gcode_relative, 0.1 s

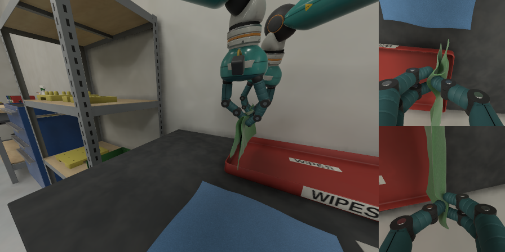R 668 -175 177, 38 3 -92, 44 87 21, 0, tips 0 -3 144, 12 10 147, -12 10 144. L 510 -88 174, 15 -11 -98, 42 91 -4, 0, tips 0 -7 139, 12 -20 146, -12 -18 146. Base. Head 5 15. Camera 201 8 234, 96 8 -26, 9 -100 0

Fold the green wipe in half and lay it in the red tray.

T1 G91 G1 X13.3 Y0.7 Z-1.6 A-0.1 B-1.6 C-0.4 S0.0
T2 G91 G1 X14.0 Y1.0 Z-1.4 A-0.4 B-0.3 C0.0 S0.0
